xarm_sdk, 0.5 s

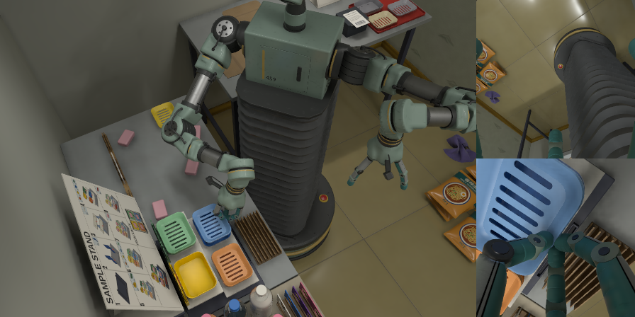R 503 -51 109, 22 -18 -96, -74 62 -28, 0, tips 0 -11 147, 6 4 146, -5 4 146. L 343 361 378, 0 0 -100, 72 -70 -1, 142, tips 0 82 147, 71 -41 147, -71 -41 147. Base. Camera 1107 302 1419, -52 -25 -82, -38 92 -4
right.set_servo_cartesian([502.7, -51.4, 108.6, -163.7, 0.0, -129.9])
right.set_gripper_position(2)
right.move_thumb(0.0, -11.0, 146.7)
right.move_index(5.5, 3.9, 145.8)
right.move_middle(-5.3, 3.9, 146.1)
left.set_servo_cartesian([343.4, 360.7, 377.8, -179.7, 0.0, 45.9])
left.set_gripper_position(850)
left.move_thumb(0.0, 82.0, 146.6)
left.move_index(71.1, -41.0, 146.5)
left.move_middle(-71.1, -41.0, 146.5)
base.move(0.0, 0.0, 0.0)

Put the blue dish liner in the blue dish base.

right.set_servo_cartesian([502.6, -53.1, 106.2, -164.6, 0.1, -130.1])
right.set_gripper_position(48)
right.move_thumb(0.0, 5.6, 137.1)
right.move_index(-12.8, -7.8, 132.5)
right.move_middle(12.8, -7.9, 131.9)
left.set_servo_cartesian([343.6, 361.0, 377.6, -179.6, 0.1, 45.9])
base.move(0.1, 0.1, 0.0)
